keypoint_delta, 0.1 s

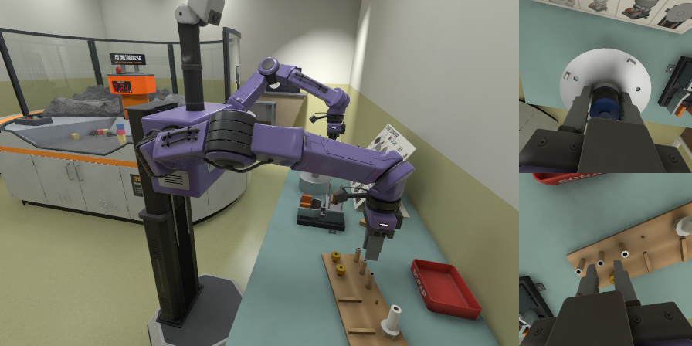R 280 409 486, 1 100 1, -24 1 -97, 26. L 310 327 1018, 0 100 0, -24 0 -97, 43. Base. Camera 507, 1 40 92, 100 -2 0

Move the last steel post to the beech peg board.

R505478559498501499497500499 L500499501503500509498500490 B500500500
